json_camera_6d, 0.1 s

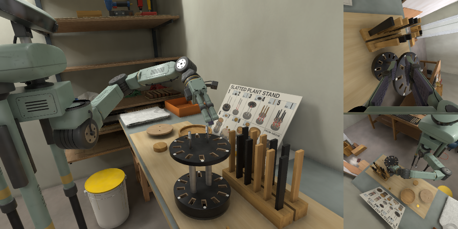R 129 13 657, 29 82 -49, -7 -50 -86, 21. Base. Camera 1272, -9 -95 -31
{"arm": {"position": [0.129, 0.013, 0.657], "rotation": [0.953, -0.289, 0.088, -0.071, -0.497, -0.865], "gripper": 0.021}, "base": [0.000, 0.000, 0.000]}

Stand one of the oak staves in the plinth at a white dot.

{"arm": {"position": [0.136, 0.010, 0.651], "rotation": [0.925, -0.360, 0.118, -0.031, -0.383, -0.923], "gripper": 0.021}, "base": [0.000, 0.000, 0.000]}
